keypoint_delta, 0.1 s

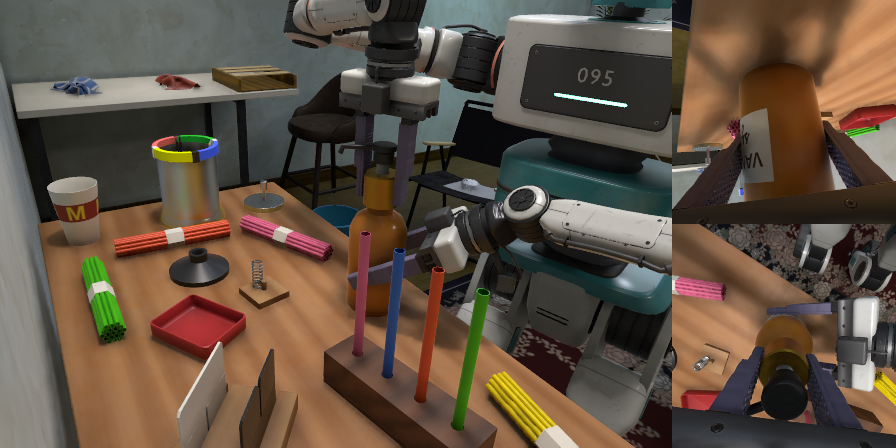R 75 268 673, 0 100 0, 82 0 -57, 51. L 64 398 678, -79 52 32, -37 0 -93, 86. Base. Camera 463, 1 43 90, 100 -3 0

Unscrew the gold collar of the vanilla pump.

R501500501498500471503500528 L500500500504500510497500491 B500500500
